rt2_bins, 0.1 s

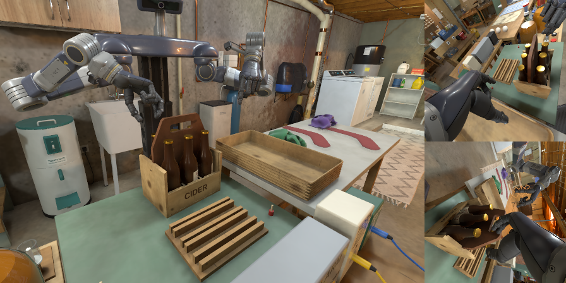R 404 -187 299, 49 14 -86, -20 98 5, 44, tips 15 17 124, 23 76 126, 6 76 125, -10 40 66, -21 39 59. L 428 153 332, -10 -14 -98, -82 58 1, 60, tips 15 2 126, 19 -98 126, 5 -49 99, -10 -40 66, -21 -39 59. Base. Camera 1034 -359 463, -78 51 -36, 53 85 3

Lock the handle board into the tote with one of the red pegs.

0 128 128 128 128 128 128 139 128 128 128 128 128 128 128 128 128 128 128 128 128 128 128 128 128 128 128 128 128 71 128 128 128 128 128 128 128 129 131 128 128 128 128 128 128 128 128 128
